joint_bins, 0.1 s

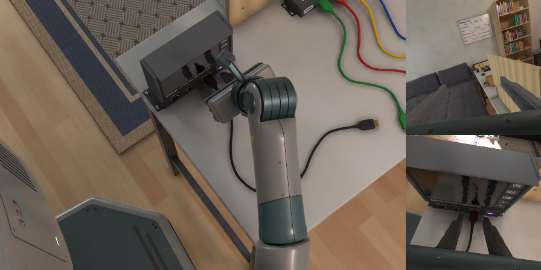R joints 40 10 -54 104 -119 82 -28, 495 146 26, -7 62 -78, 99 11 0, 46. L joints -26 74 44 142 36 -50 -135, 557 460 413, 99 -4 -13, -5 -99 -14, 128. Torso joints 678. Camera 276 -298 1007, 14 34 -93, 87 -50 -6

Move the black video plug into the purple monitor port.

128 128 128 128 128 127 127 92 128 128 128 128 128 128 128 255 128
